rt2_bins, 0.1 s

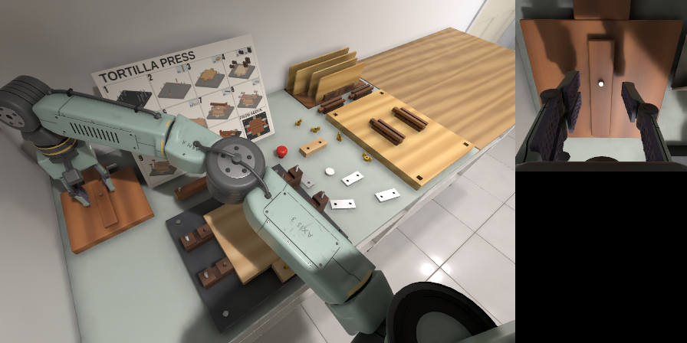R 693 490 940, 0 0 -100, 32 -95 0, 48. Base. Camera 261 218 1444, 60 -19 -78, -26 -96 3

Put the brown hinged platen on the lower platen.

0 128 128 124 128 128 128 154 128 128 128
